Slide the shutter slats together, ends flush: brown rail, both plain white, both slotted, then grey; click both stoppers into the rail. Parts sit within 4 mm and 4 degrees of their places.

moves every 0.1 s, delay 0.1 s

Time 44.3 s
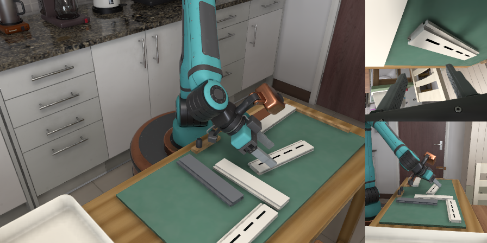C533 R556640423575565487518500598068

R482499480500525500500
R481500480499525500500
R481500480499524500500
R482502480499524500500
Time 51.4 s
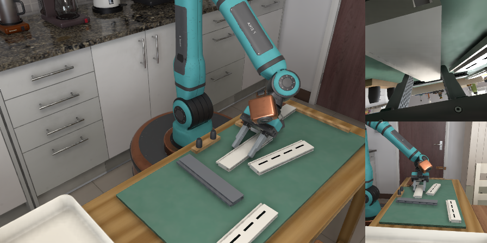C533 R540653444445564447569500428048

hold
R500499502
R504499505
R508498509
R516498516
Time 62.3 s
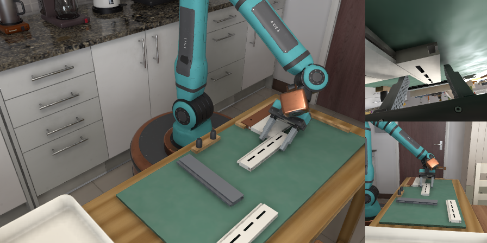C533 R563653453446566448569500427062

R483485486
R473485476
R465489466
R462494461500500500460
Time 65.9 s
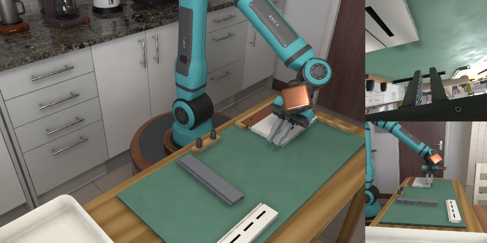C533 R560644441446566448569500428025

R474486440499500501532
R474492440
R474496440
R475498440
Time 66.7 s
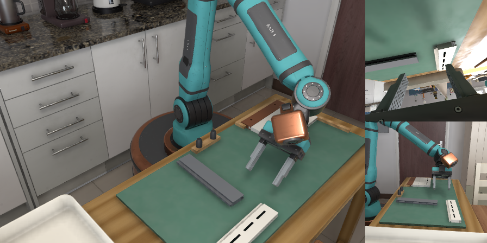C533 R543640400445565447569500428067

R475504443499500501500
R478506447
R483506459
R488504472
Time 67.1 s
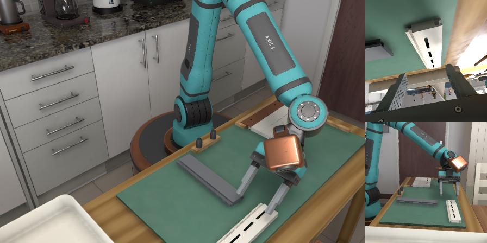C533 R535641380445564447569500428067

R494501487
R497499495
hold
hold
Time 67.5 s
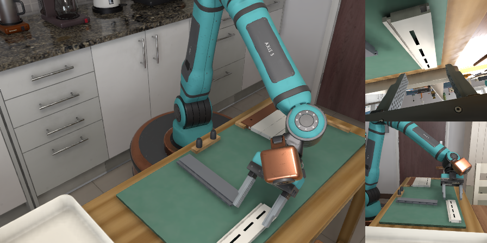C533 R533642375445564447569500428067

R499506500499500500500
R499513500
R499521501
R499523501
R499520501
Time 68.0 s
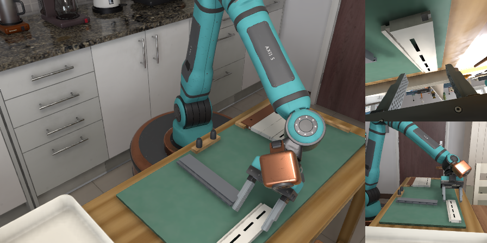C533 R533646375445564446569500428067

R499515501
R500508501
R500503501
hold
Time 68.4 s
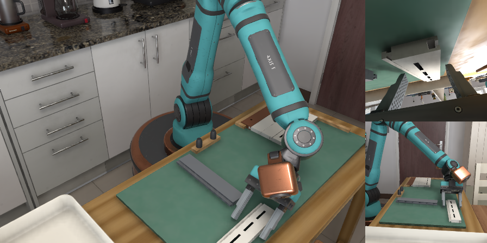C533 R533653375445564446569500428067

R499499501
R499499501500500500474
hold
hold
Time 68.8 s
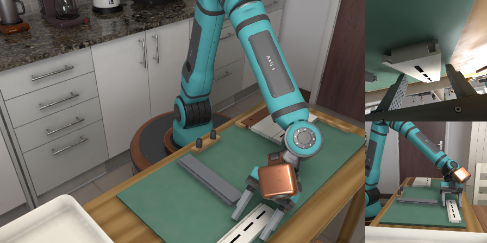C533 R533653375445564446569500428061

hold
R499496501
R500491502
R503486509
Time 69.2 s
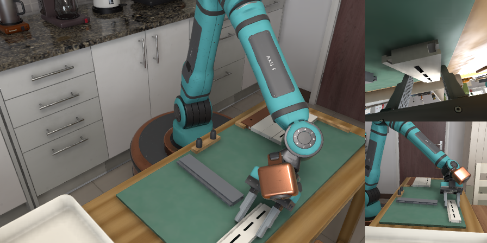C533 R533653375445564446569500428048

R508481521
R515481536
R521484549
R525490558
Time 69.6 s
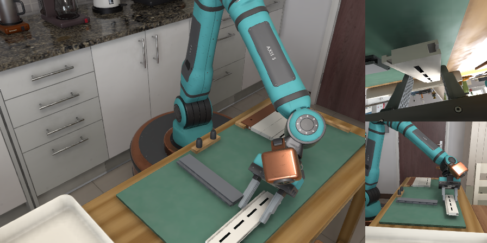C533 R537647383445564446569500428048

R526495561
R526498562500500500500
R526499562
R526499562
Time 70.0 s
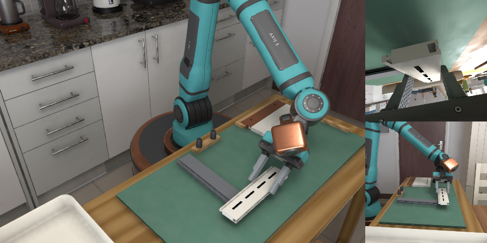C533 R545646403445563446570499428048

R526500563
R525502560
R523506555
R518511544
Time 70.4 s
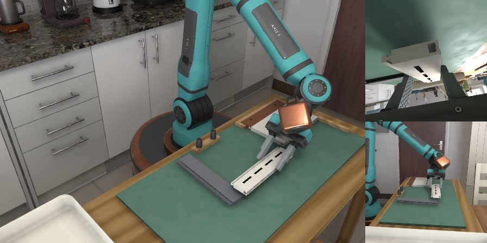C533 R554646424445563446570499428048

R513515530
R507515517
R503512508
R500507503
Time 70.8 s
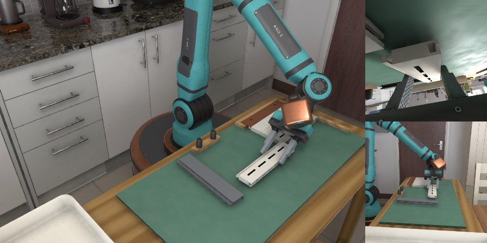C533 R559651434445563446570500428048

hold
hold
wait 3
R500499502
R502499503
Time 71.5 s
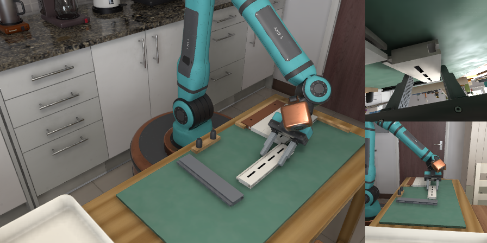C533 R559653434445564446570500428048

R504500504500501500500
R504499505
R504499505
R504498506
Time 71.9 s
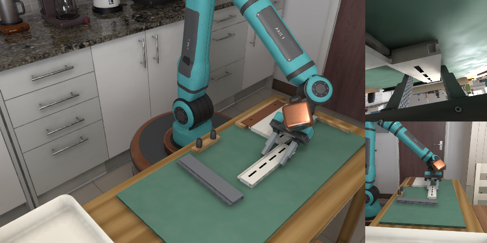C533 R560653435444564447569500428048

R504499505
hold
hold
R499498501
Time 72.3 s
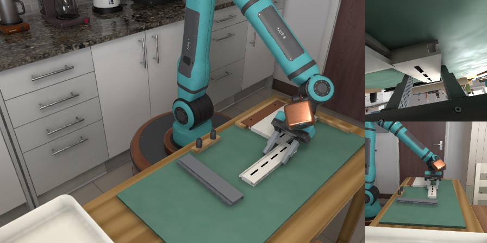C533 R562653437444564447569500428048

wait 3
R505498506
R511498512
R517498518
R520498521
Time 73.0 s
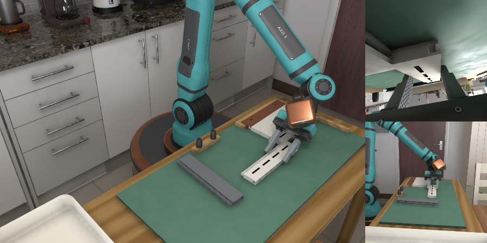C533 R564653439444564447569500427048

R518499519
R514499515500500500514
R508499509
R503499504
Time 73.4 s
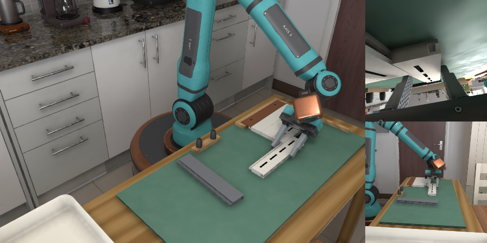C533 R570653445444563446569500428060

hold
R498499500
R496494499
R493488495
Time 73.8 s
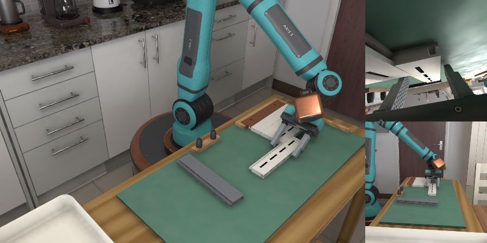C533 R570653445444563447569500428062

R484484486
R474485476
R465490467
R461494461500500500460
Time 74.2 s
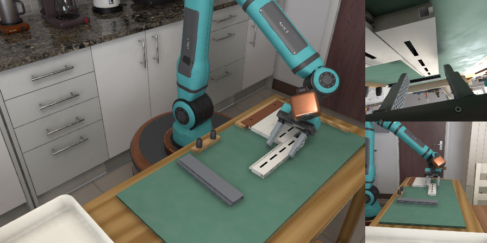C533 R564649439444564447569500428062

R460497459500499500460
R460498460499499500460
R463499465499500500480
R467500471
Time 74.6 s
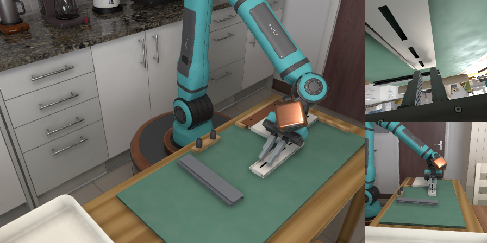C533 R551648425445564447569500428014

R476506478
R484511486
R493513494
R500510501
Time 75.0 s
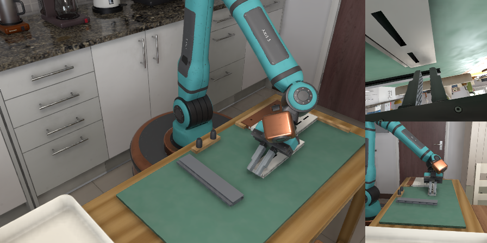C533 R543651418444564447569500428014

R506505507
R512502513
R519500520
R526499527
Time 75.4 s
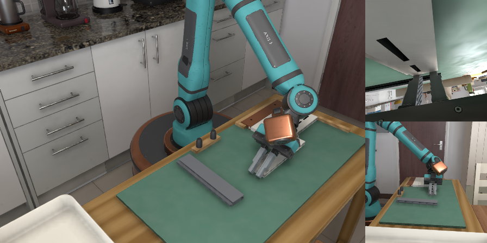C533 R546653420444563447569500428014

R533500533
R536500536
R538500538
R537500537
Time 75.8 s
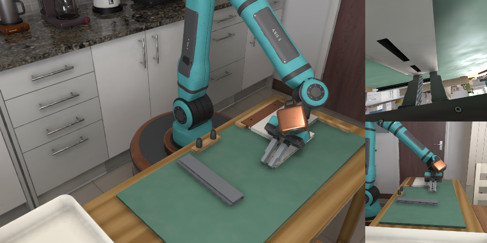C533 R557653431444563446569500428014

R535500535
R531500531
R525500525
R518500519
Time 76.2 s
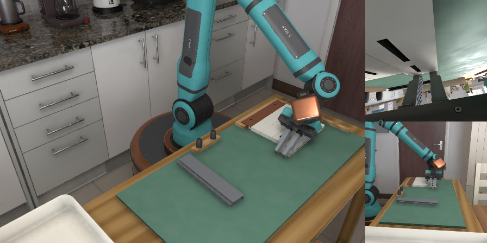C533 R569653443444563446569500428014

R511500512
R506500507
R503500504
hold
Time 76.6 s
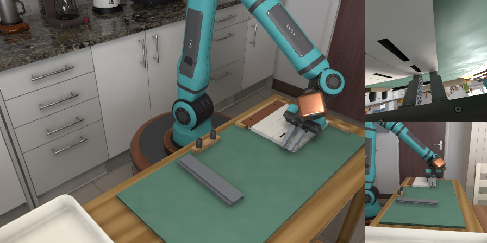C533 R573653447444563446569500428014

hold
R498496499
R495491496500499499500
R490485494501495499500
R485481493501489499500
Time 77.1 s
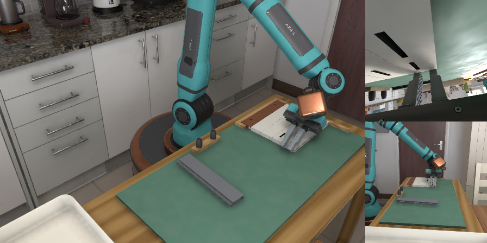C533 R572651446444563446570500428014

R477477491501483499500
R470474489501479498540
R465474486502477498540
R462479486502476498540
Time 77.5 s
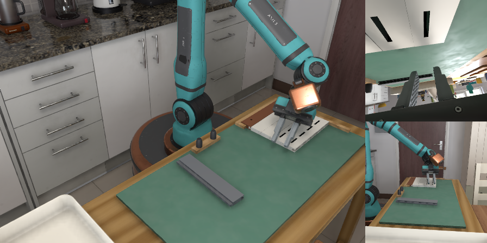C533 R565644442457565438582500443038

R462486485501475499519
R462492486501475499500
R462496485501476499500
R462498485502476499500
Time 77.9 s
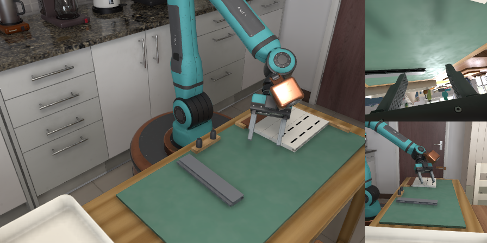C533 R552640437477567430595500469067

R464499486501477500500
R466499488501478500500
R472499490500482500500
R477498492500486500500
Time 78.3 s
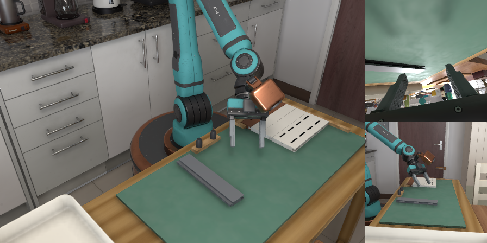C533 R540640432497569428600500496067

R483498494500489500500
R484499494500490500500
R485499495500491500500
R485499495500491500500
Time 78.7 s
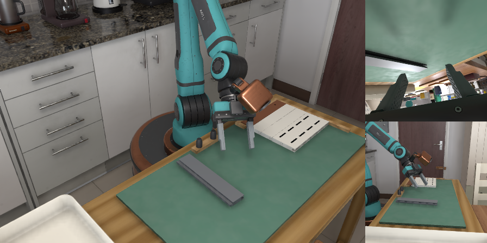C533 R533640430508569428600499510067

R486498495500491500500
R485499495500491500500
R486499495499491500500
R486499495499491500500
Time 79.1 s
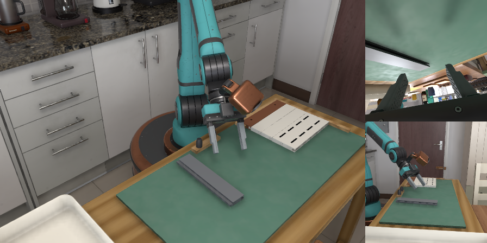C533 R528640427515569430598499520067

R486499495499490500500
R483500494499489500500
R480501493499487500500
R477501492499485500500
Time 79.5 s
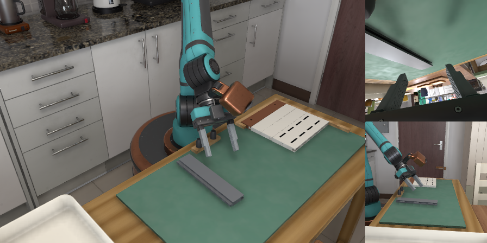C533 R523640425524569431595499532067

R474503491498482500500
R472505490497479499500
R476505491496479498500
R482504493497482498500
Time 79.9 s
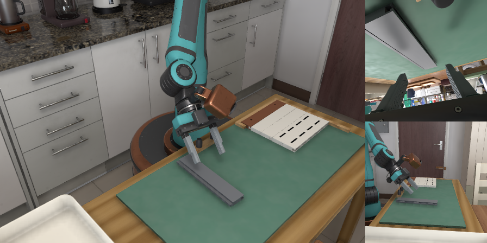C533 R514641422539567437586500552067

R490502497498488499500
hold
hold
hold
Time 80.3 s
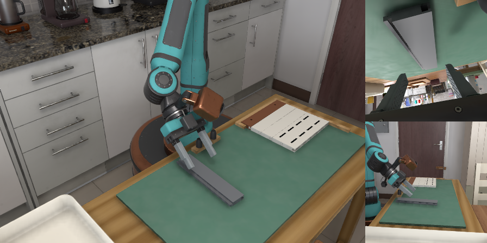C533 R510642421548565441578500563067

R501506501
R501513501
R501521501
R500523501
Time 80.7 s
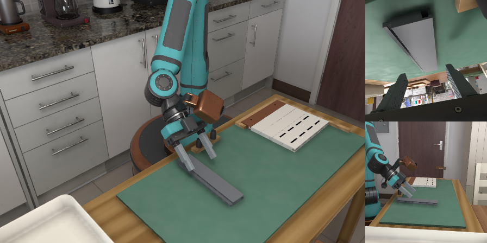C533 R511645421548565441578500563067

R500520501
R500515501
R500508501
R500504500
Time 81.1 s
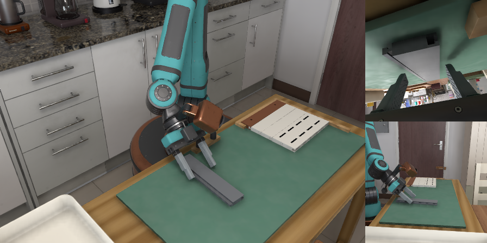C533 R511652421548565441578500563067

R500501500
hold
hold
R500499501500500500474
hold
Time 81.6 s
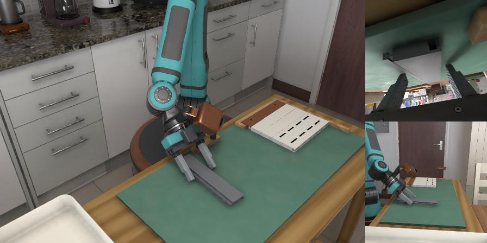C533 R511653421548565441578500563067

hold
hold
R500497501
R501492501500501501500
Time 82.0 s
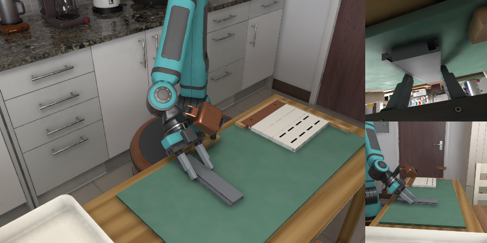C533 R511653421548565441578500563048

R505486501501505501500
R512482502503511502500
R519482502504517503500
R525485503505521503500
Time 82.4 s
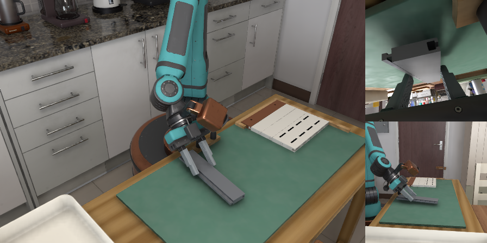C533 R514649421540568439584499554048

R527489503504521503500
R525494503503518501500
R521496503501515501500
R518498503501513500500
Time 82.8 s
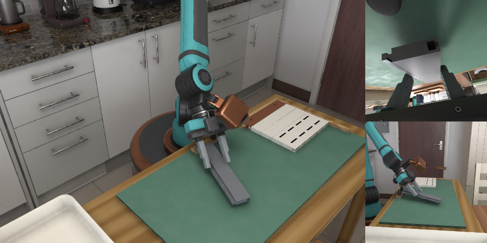C533 R521646422525572435593500536048

R517498503501512500500
R516498502501511499500
R515498502500510499500
R515498502500510500500
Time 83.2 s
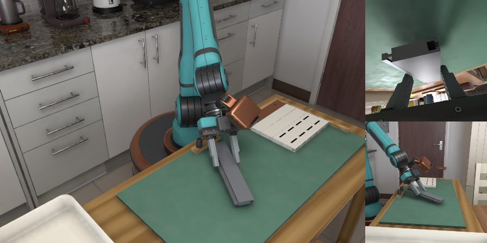C533 R527646422515573433598500522048

R514498503500510500500
R515498502500510500500
R515498502499511500500
R516498502499511500500
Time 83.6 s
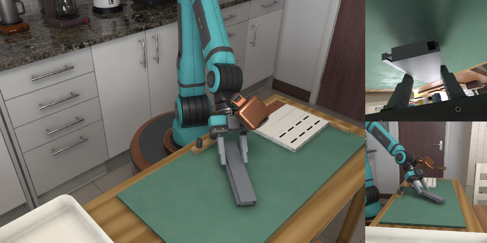C533 R532646423507573432599500511048

R516498503499512500500
R520499503499514499500
R525499503499518500500
R529499504498521500500
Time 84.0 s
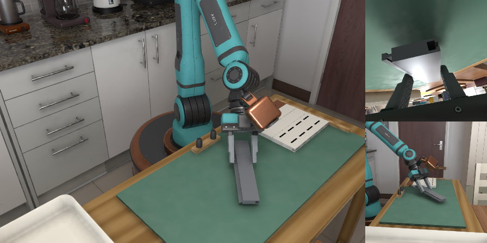C533 R538646423497573431600500495048

R532498504497523500500
R533498505497524500500
R534498505497524501500
R533499505497524501500
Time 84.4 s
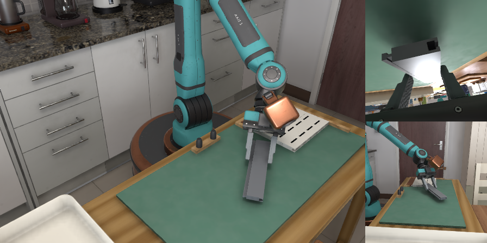C533 R549646425478571433595500468048

R533499505497524502500
R531502505497524502500
R529506505497524502500
R523511504497521502500
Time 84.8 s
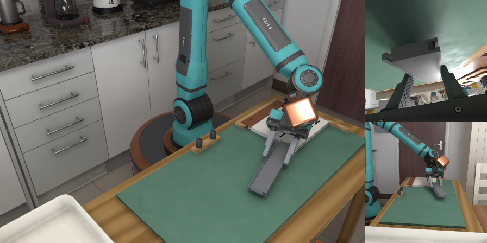C533 R562647426455567441580500440048

R515514503498516502500
R507514502499510501500
R502511502
R499505501500502500500
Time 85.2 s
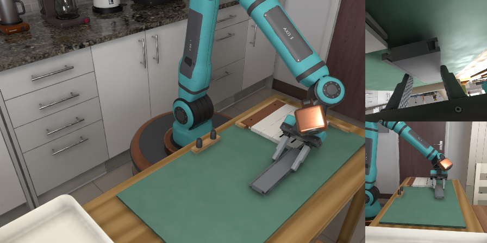C533 R566651427446565447570500429048

R499502501
hold
hold
hold
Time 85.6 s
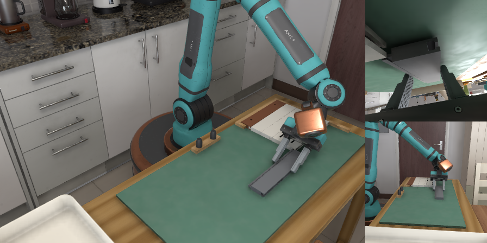C533 R566653427446565448569500428048

hold
R501499502499501501500
R502499504498501501500
R504499505
R504499506
R504499505
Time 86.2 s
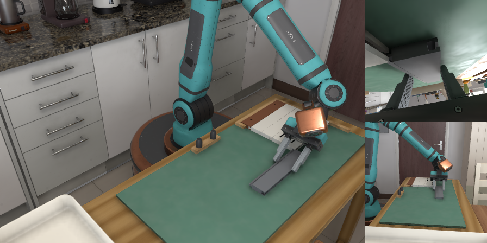C533 R567653428445564447569500427048

R504499505
hold
hold
hold
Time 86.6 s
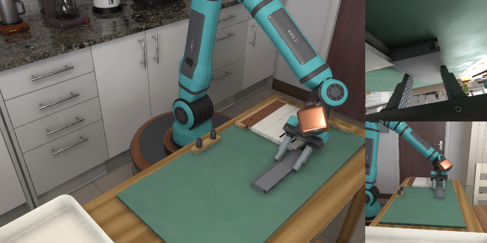C533 R568653429445564447569500427048

R500499502
R504498506
R510498512
R517498517
R520498520
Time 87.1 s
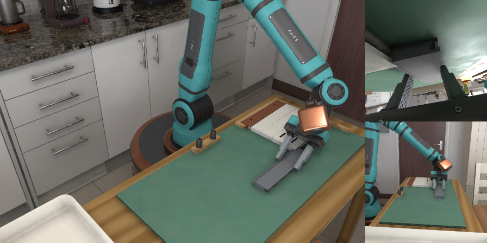C533 R570653431445564447569500427048

R519499518
R514499515500500500514
hold
R503499504
